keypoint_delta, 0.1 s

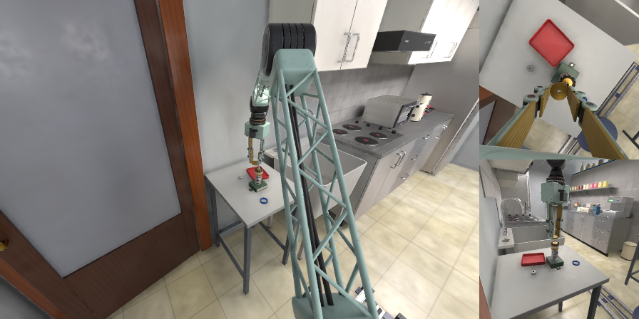R 96 571 968, 0 100 1, 84 1 -55, 43. Camera 780, 0 51 86, 100 0 0

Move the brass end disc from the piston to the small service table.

R448509504505500497498500502
